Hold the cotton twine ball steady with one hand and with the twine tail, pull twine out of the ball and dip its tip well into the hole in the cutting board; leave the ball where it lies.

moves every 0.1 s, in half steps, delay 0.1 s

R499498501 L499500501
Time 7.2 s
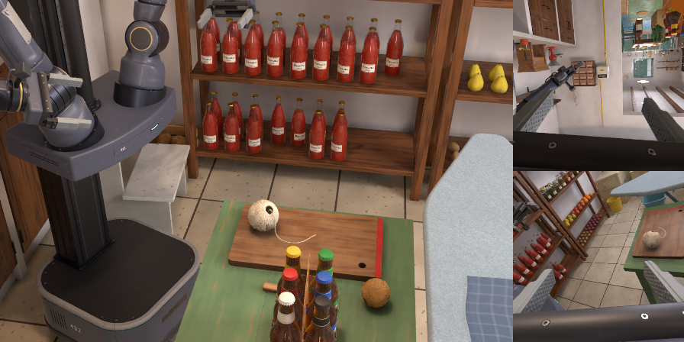C535 R407684572584535542529537412110e341630616 L477681671464517408591486462110e434630743

B502502497
B506507489
R501500501 B511514478
B517521468
B523527457
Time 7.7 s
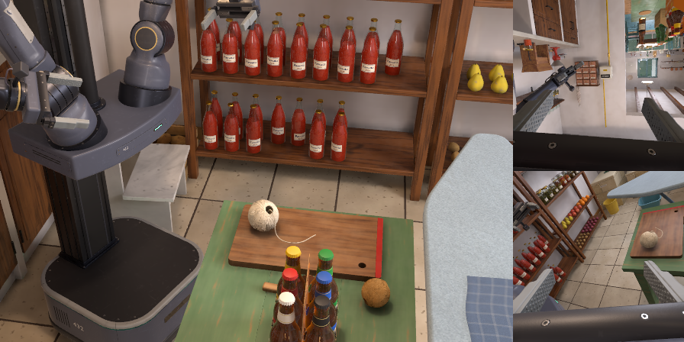C535 R407684573586535537524537410110e344630621 L482681668459517410589486457110e444630742

B529533447
B533537440
B537541432
B541545425
L503500500 B543548421
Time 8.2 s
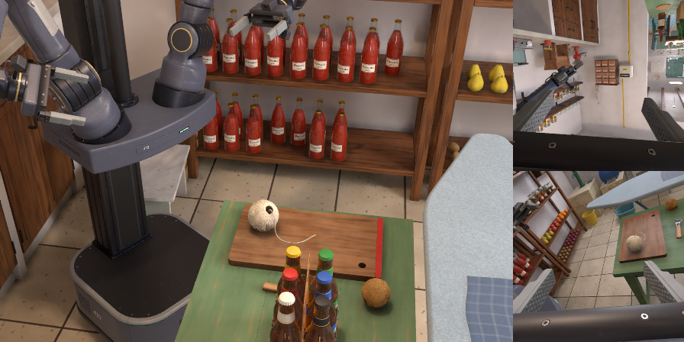C535 R407684576592535516502537407110e357630637 L502681651440517422577486437110e482630732

B544549420
B545548419
B545549418
B543547422
B542546424
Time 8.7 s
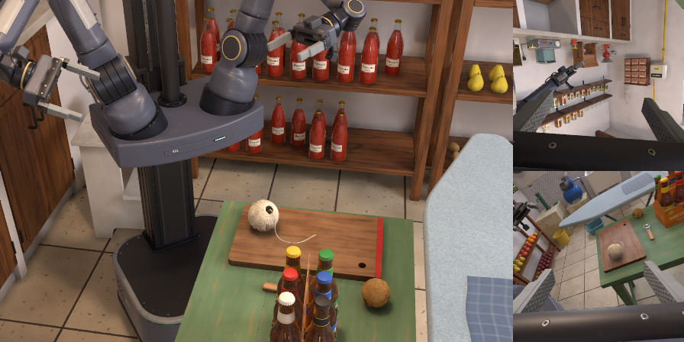C535 R409684580593535488475537411110e378630653 L521681624419517443555486418110e526630707

B538542432
B534538438
B529533446
B524528454
B519522464
